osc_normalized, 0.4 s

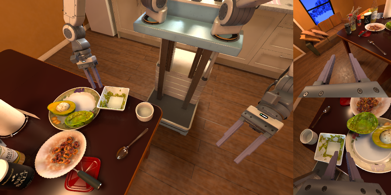R 711 -294 114, 30 37 -88, 38 -89 -25, 26. L 814 280 229, 80 -40 -45, -54 -81 -23, 45. Camera 1001 118 626, -52 -25 -81, -43 90 -1

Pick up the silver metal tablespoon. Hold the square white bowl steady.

[0.141, 0.039, -0.085, 0.025, 0.093, -0.039, 0.35, 0.153, -0.504, -0.259, -0.040, 0.150, 0.037, 0.05]
